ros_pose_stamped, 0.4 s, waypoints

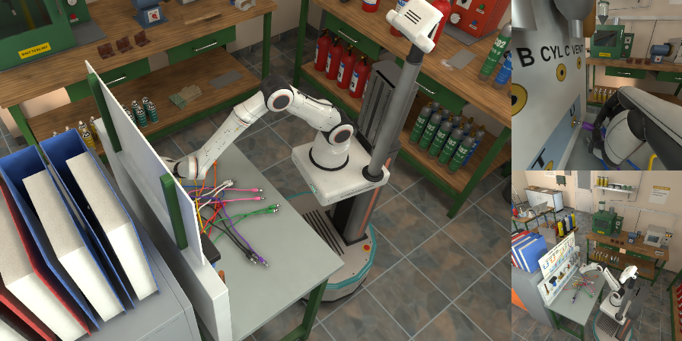R 808 -176 50, 56 -4 -83, 12 -99 12, 0, tips 24 56 156, 27 75 157, 10 64 89, -15 62 79, -31 59 72. Base. Camera 831 953 1409, -26 -58 -77, -92 39 1
pose: {position: {x: 0.8079, y: -0.1763, z: 0.0502}, orientation: {x: 0.953, y: 0.075, z: 0.290, w: 0.042}}
gripper: {position: 0.0000}
thumb: {thumb_x: 0.0238, thumb_y: 0.0556, thumb_z: 0.1561}
index: {index_x: 0.0271, index_y: 0.0749, index_z: 0.1572}
middle: {middle_x: 0.0095, middle_y: 0.0640, middle_z: 0.0891}
ring: {ring_x: -0.0148, ring_y: 0.0617, ring_z: 0.0791}
little: {little_x: -0.0312, little_y: 0.0594, little_z: 0.0721}
base: {forward: 0.0000, left: 0.0000, turn_left: 0.000}

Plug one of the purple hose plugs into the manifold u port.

pose: {position: {x: 0.8094, y: -0.1717, z: 0.0611}, orientation: {x: 0.942, y: 0.095, z: 0.322, w: -0.008}}
thumb: {thumb_x: 0.0264, thumb_y: 0.0733, thumb_z: 0.1461}
index: {index_x: 0.0298, index_y: 0.0599, index_z: 0.1482}
middle: {middle_x: 0.0095, middle_y: 0.0628, middle_z: 0.0916}
ring: {ring_x: -0.0148, ring_y: 0.0607, ring_z: 0.0806}
little: {little_x: -0.0303, little_y: 0.0587, little_z: 0.0733}
base: {forward: 0.0001, left: 0.0000, turn_left: 0.000}
